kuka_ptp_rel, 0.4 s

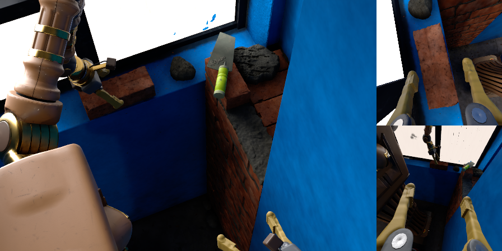R joints 146 5 -1 116 -118 72 -138, 386 -80 307, -17 89 -42, 98 11 -18, 100. L joints 137 38 -51 133 121 -44 2, 251 497 82, 47 4 -88, 3 -100 -2, 96. Torso joints 513. Camera 183 -370 1366, 15 46 -88, 93 -37 -3

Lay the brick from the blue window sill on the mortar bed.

L: PTP_REL {A1 -2.00, A2 1.65, A3 2.08, A4 -2.35, A5 0.86, A6 0.50, A7 -0.26}
